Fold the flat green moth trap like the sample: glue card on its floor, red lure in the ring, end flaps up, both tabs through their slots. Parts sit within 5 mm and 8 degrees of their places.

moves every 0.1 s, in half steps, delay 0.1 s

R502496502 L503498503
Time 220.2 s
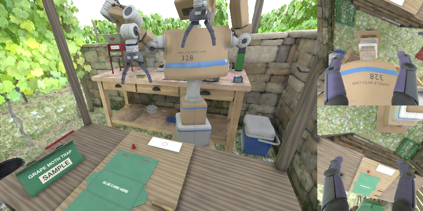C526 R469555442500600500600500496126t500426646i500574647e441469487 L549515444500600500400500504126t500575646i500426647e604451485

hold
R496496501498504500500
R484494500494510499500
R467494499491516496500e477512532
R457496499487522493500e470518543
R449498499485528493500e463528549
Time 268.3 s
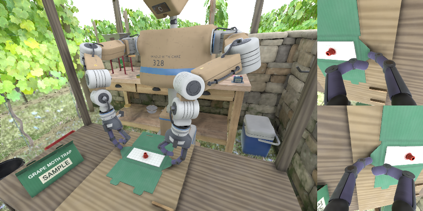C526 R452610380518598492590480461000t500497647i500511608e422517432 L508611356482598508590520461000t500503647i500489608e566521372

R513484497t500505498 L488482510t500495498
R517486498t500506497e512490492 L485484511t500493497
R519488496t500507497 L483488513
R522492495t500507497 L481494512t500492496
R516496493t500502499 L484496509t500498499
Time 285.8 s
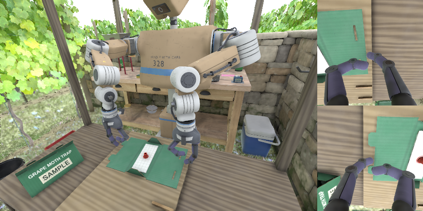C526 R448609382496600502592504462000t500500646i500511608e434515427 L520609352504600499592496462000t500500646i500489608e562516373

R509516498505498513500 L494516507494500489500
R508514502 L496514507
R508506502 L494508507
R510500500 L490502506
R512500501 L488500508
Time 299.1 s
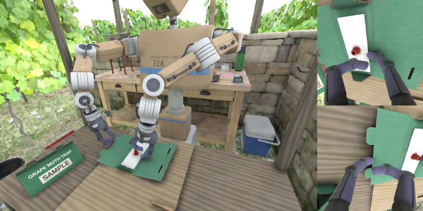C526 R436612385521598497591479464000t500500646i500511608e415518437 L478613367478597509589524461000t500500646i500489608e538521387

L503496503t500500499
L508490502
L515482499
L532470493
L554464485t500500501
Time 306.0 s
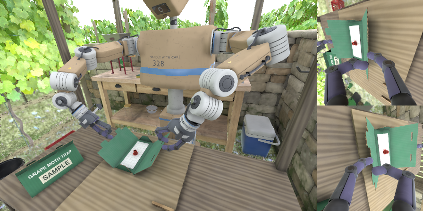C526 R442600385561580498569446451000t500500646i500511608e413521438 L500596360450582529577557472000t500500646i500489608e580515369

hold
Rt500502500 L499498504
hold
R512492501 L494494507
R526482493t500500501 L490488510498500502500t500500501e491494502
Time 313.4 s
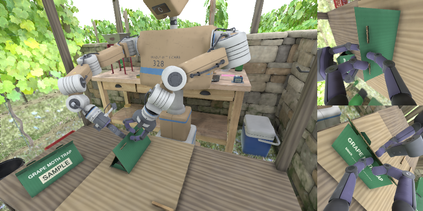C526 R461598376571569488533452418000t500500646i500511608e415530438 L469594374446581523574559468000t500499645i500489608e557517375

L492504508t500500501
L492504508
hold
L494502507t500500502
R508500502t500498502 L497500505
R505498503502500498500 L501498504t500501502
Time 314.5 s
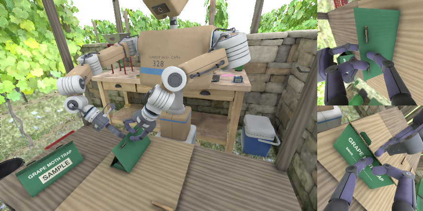C526 R461598376572568490533454418000t500499647i500511608e417529437 L469594374446581523574559468000t500500647i500489608e558517375

Rt500501500 Lt500500499
Rt500501499
hold
R503496507t500501499 L504496501
R496492509 L512490501e503490497
R489488512502500500500 L522486503
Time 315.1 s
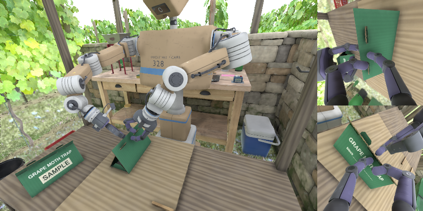C526 R460597377572568490533454418000t500500646i500511608e417529437 L469594374446581523574559468000t500500646i500489608e558517374

R480482516505498507500 L536480512498500498500
R474476517505498515500 L548478525499500496500
R471468520505494522500 L547484539497500493500
R469460520505490526500 L542492552496500489500
R469454518504484529500e515430487 L538496562495500487500
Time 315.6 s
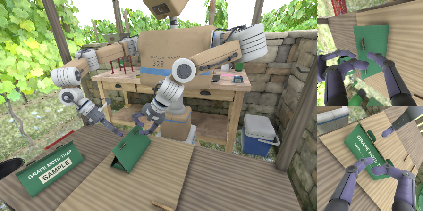C526 R453592380564576494540460417000t500500646i500511608e415524438 L479591379449583522576556467000t500500646i500489608e567512371

R471450518501480531500e520422486 L536498567493500484500e490474508
R473450519501476531500e529422482 L534498569492500482500
R476452517500474529500e539432482 L528500566492500482500
R479462514501478525500e541448482 L518510567492500480500
R483468511502482519500 L503518570492500480500
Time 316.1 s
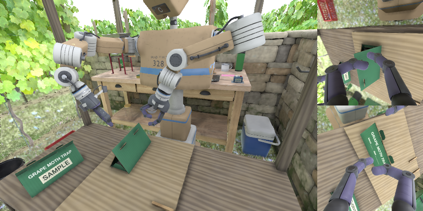C526 R445581383543590504563474427000t500500646i500511608e418506435 L487591395461591516583542464000t500500646i500489608e564506373

R492480508502490511500 L486530573490500479500
L478538573492500480500
L476534564494500482500
L479528549495500487500
L490516528
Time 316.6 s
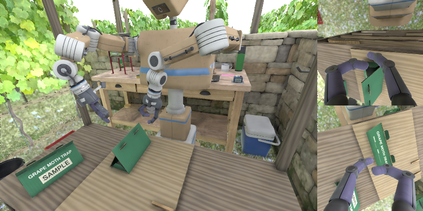C526 R442578384537593508569478431000t500500646i500511608e423500434 L482600412477597510589525462000t500500646i500489608e544507383

hold
hold
L502496500
hold
L502498502t500510504i500497511
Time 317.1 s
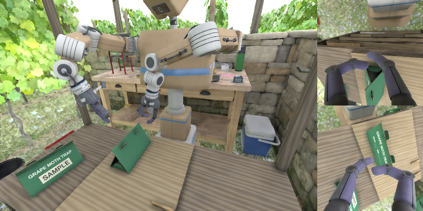C526 R443578384537593508569478431000t500500646i500511608e423500434 L481601414479597509590523462000t500500646i500489608e539509386

Lt500535508i500480531
Lt500558504i500454538
Lt500558497i500444526
Lt500542492i500459510
Li500477499
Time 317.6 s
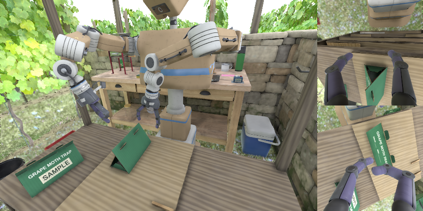C526 R443578384537593508569478431000t500500646i500511608e423500434 L481601414479597509590523462104t500561651i500441648e539509386

hold
hold
Rt500499500
Rt500489504i500503511
Rt500465508i500520531
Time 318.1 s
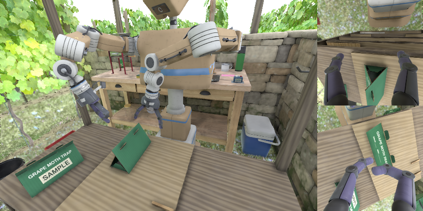C526 R443578384537593508569478431000t500499646i500511609e423500434 L481601414479597509590523462126t500574646i500427647e539509386

Rt500442504i500546538
Rt500442497i500556526 L502496500498500500500
Rt500458492i500541509
Ri500523499
L503498503
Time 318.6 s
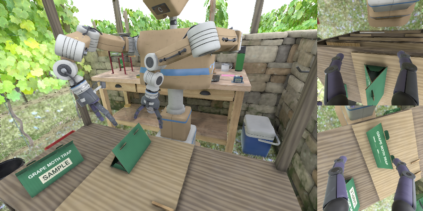C526 R443578384537593508569478431121t500430649i500567648e423500434 L481601414479598508590522462126t500574646i500427647e539509387

hold
hold
hold
hold
hold
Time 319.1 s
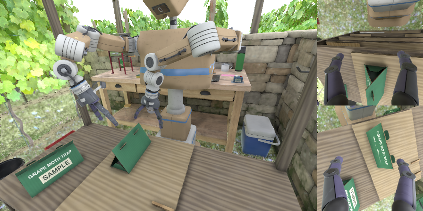C526 R443578384537593508569478431126t500425646i500574647e423500434 L481601414479598508590522462126t500574646i500427647e539509387

hold
hold
hold
hold
hold
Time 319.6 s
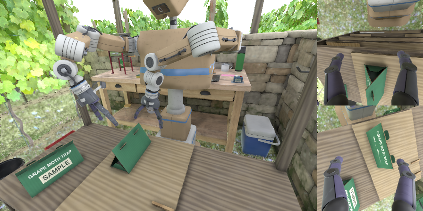C526 R443578384537593508569478431126t500425646i500574647e423500434 L481601414479598508590522462126t500574646i500427647e539509387

hold
hold
hold
hold
hold
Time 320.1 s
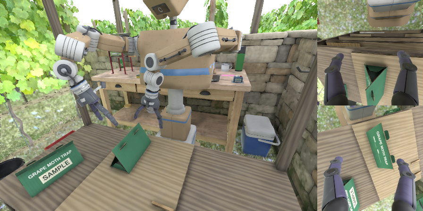C526 R443578384537593508569478431126t500425646i500574647e423500434 L481601414479598508590522462126t500574646i500427647e539509387

done
